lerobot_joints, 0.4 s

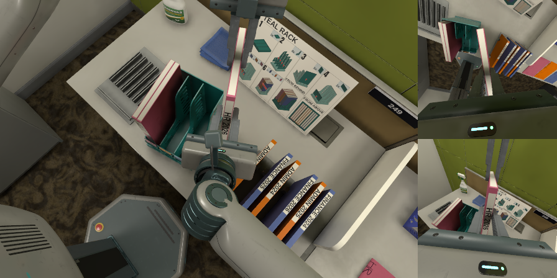R joints 100 37 -95 135 -136 61 74, 583 4 556, 63 53 -57, 64 -77 0, 24. L joints 105 18 -89 63 -60 102 -90, 666 73 599, -26 -22 -94, 65 -76 0, 18. Torso joints 905. Camera 413 -141 1139, 17 21 -96, 77 -63 0
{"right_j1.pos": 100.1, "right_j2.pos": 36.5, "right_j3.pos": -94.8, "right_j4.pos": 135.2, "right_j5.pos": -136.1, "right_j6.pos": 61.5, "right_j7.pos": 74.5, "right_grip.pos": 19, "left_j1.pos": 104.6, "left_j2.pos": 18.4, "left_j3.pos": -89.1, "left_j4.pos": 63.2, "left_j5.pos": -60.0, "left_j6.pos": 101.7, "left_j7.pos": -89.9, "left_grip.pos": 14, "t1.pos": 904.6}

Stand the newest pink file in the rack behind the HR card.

{"right_j1.pos": 104.3, "right_j2.pos": 41.1, "right_j3.pos": -93.0, "right_j4.pos": 141.2, "right_j5.pos": -131.1, "right_j6.pos": 62.8, "right_j7.pos": 74.9, "right_grip.pos": 19, "left_j1.pos": 104.7, "left_j2.pos": 18.5, "left_j3.pos": -88.9, "left_j4.pos": 63.0, "left_j5.pos": -59.6, "left_j6.pos": 102.0, "left_j7.pos": -89.9, "left_grip.pos": 0, "t1.pos": 905.1}
